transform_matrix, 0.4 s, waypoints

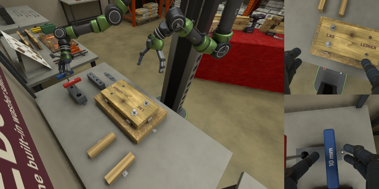R 709 -419 987, 45 0 -89, 0 -100 0, 48, tips 0 -33 145, 12 32 147, -12 32 146. L 401 63 1138, 39 14 -91, 19 -98 -7, 120, tips 0 69 145, 12 -68 147, -12 -68 147. Base. Camera 834 429 1525, -49 -47 -73, -71 71 2
right matrix: 0.892 0.001 0.451 0.709 0.003 -1.000 -0.004 -0.419 0.451 0.005 -0.892 0.987; gripper: 0.048; thumb: 0.000 -0.033 0.145; index: 0.012 0.032 0.147; middle: -0.012 0.032 0.146
left matrix: 0.901 0.192 0.388 0.401 0.149 -0.979 0.137 0.063 0.406 -0.066 -0.911 1.138; gripper: 0.120; thumb: 0.000 0.069 0.145; index: 0.012 -0.068 0.147; middle: -0.012 -0.068 0.147
base: 0.000 0.000 0.000

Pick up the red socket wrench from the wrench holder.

right matrix: 0.893 0.001 0.451 0.709 0.003 -1.000 -0.004 -0.419 0.451 0.005 -0.893 0.996; gripper: 0.050
left matrix: 0.901 0.192 0.389 0.405 0.150 -0.979 0.136 0.072 0.407 -0.064 -0.911 1.138; thumb: 0.000 0.069 0.146
